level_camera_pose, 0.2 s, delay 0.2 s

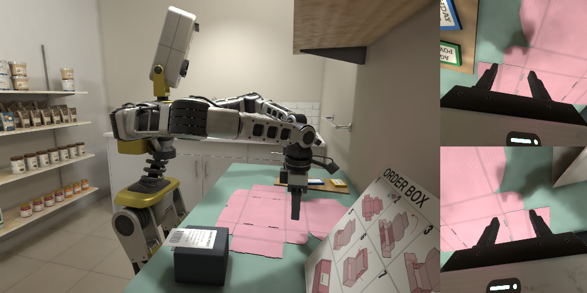R 207 310 646, 2 100 6, -27 6 -96, 64. L 291 310 952, -1 100 -5, -27 -6 -96, 64. Base. Camera 405, 0 20 98, 100 0 0
R552577411502600506473506404064 L573577488499600495473494404064 B500500500

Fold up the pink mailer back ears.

R553594411501600507474507404064 L573594488499600494474494404064
